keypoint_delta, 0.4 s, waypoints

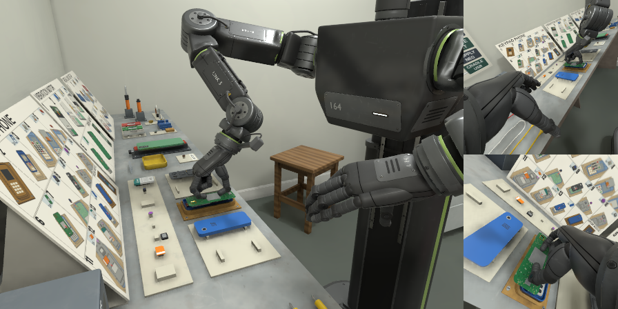R -58 325 619, 2 100 -4, -94 0 -34, 17, tips 14 17 91, 15 54 92, 5 38 55, -8 35 49, -18 35 44. L 151 217 362, -13 91 40, 97 21 -14, 81, tips 13 10 103, 18 -89 104, 3 -90 105, -11 -90 102, -24 -88 86. Base. Camera 353, -1 34 94, 100 3 0

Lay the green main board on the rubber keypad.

R493510519486500496515499506t500502498i501495498m500500500r500499501l500500500 L500500500500500500500501500 B500500500
